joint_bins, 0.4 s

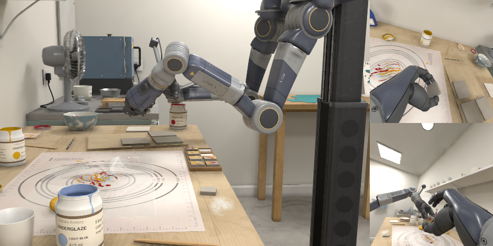R joints 48 27 -61 75 131 -71 -72, 466 -29 1074, -7 95 -31, 39 31 87, 49, tips 15 15 124, 24 79 125, 7 79 125, -10 40 66, -21 39 60. L joints 14 30 -2 89 39 -90 34, 558 144 1034, -5 -79 -61, -93 -19 32, 33, tips 15 -23 124, 24 -72 125, 7 -72 125, -11 -42 56, -22 -42 51. Torso joints 671. Base. Camera 486 1407 1206, -5 -98 -17, -100 5 0

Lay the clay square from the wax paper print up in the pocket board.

110 113 146 113 168 129 114 129 128 128 128 128 128 128 128 128 128 128 128 128 128 128 128 118 103 143 152 167 133 161 50 128 128 128 128 128 128 128 128 128 128 128 128 128 128 128 128 128 128 128
